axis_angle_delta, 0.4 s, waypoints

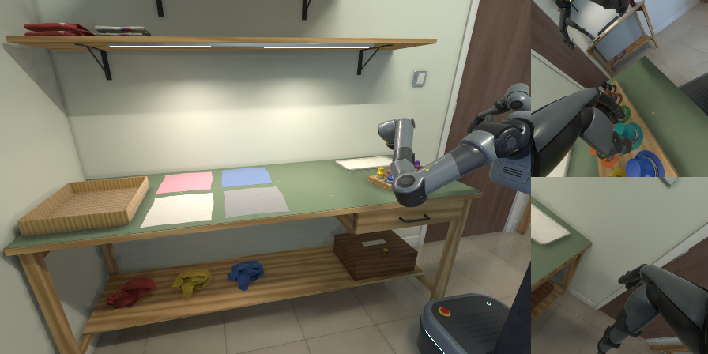R 520 -249 205, 0 0 -100, 100 0 0, 96, tips 17 -13 122, 29 106 123, 6 107 125, -18 107 121. L 408 251 78, 0 -1 -100, -20 98 -1, 39, tips 17 -19 124, 26 -75 125, 6 -74 125, -13 -40 66. Base. Camera -601 1061 489, 92 -16 -36, -17 -98 -2

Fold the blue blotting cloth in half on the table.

right position: 0.0 0.0 0.0
left position: 0.0 0.0 1.2; gripper: 3.9; thumb: 0.0 0.0 0.0; index: 0.0 0.0 0.0; middle: 0.0 0.0 0.0; ring: 0.0 0.0 0.0
base: 0.0 0.0 0.0
